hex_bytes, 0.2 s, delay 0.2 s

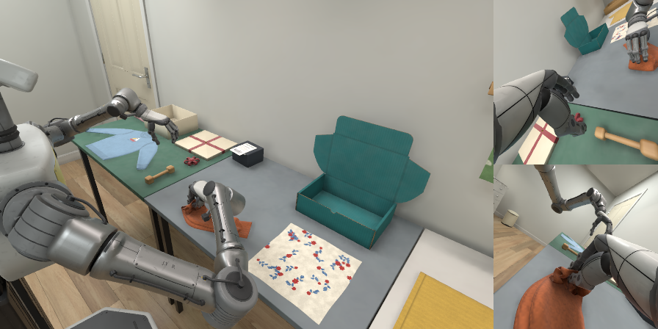R -203 681 865, -40 82 40, -58 -57 58, 0, tips 16 38 135, 26 54 136, 5 56 137, -11 51 131. L -353 551 1128, 18 98 0, -98 18 -1, 56, tips 13 -14 134, 24 -86 135, 7 -87 135, -11 -87 132. Base. Camera 724, 0 51 86, 100 -1 0

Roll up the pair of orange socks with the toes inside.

800800800800800800FFF80080080080080080080080080080080080080080080080080080075A800800800800800800800800800800800800800800800
